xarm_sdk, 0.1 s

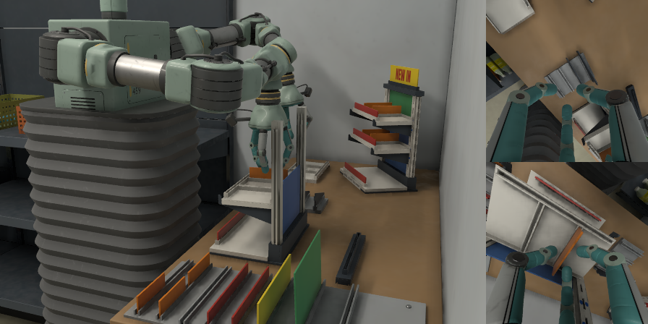R 422 34 943, 3 -1 -100, -2 100 -1, 35, tips 0 -26 147, 22 13 146, -22 13 147. L 405 319 959, 18 0 -98, 98 0 18, 36, tips 0 26 146, 23 -13 146, -22 -13 147. Base. Camera 784 -1091 1260, -34 90 -25, 93 36 0
right.set_servo_cartesian([422.4, 34.0, 942.6, -179.3, 1.7, -179.1])
right.set_gripper_position(212)
right.move_thumb(0.0, -26.2, 146.7)
right.move_index(22.2, 12.8, 146.3)
right.move_middle(-21.9, 12.5, 146.7)
left.set_servo_cartesian([404.9, 318.5, 959.2, 169.4, 0.0, 89.7])
left.set_gripper_position(215)
left.move_thumb(0.0, 25.7, 146.2)
left.move_index(22.7, -13.3, 146.4)
left.move_middle(-22.4, -12.8, 146.6)
base.move(0.0, 0.0, 0.0)

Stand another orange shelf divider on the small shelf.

right.set_servo_cartesian([414.6, 10.2, 963.5, -179.2, 1.6, -174.6])
right.set_gripper_position(214)
right.move_thumb(0.0, -26.9, 146.4)
right.move_index(21.8, 12.7, 146.2)
right.move_middle(-21.7, 12.6, 146.4)
left.set_servo_cartesian([404.9, 318.4, 959.2, 169.4, -0.1, 89.7])
left.set_gripper_position(217)
left.move_index(23.1, -13.3, 146.5)
left.move_middle(-22.6, -12.8, 146.6)
